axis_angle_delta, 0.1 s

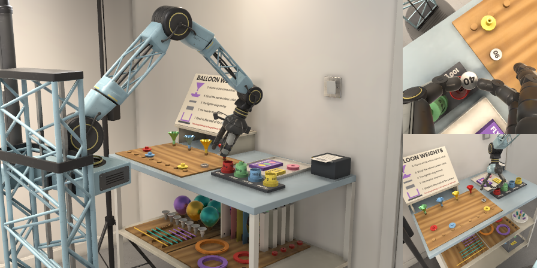R 643 -190 86, -23 34 -91, 82 58 1, 28, tips 0 -28 158, 30 95 176, 0 23 160, -30 95 176. Camera -1037 -1296 584, 79 57 -20, 58 -81 -1

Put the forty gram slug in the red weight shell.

position: -0.1 -2.6 0.0; rotation: 0.11 0.89 0.45 0.9; gripper: 1.3; thumb: 0.0 0.7 -0.3; index: 0.0 0.0 -0.1; middle: 0.0 -1.1 -0.5; ring: 0.0 0.0 0.0
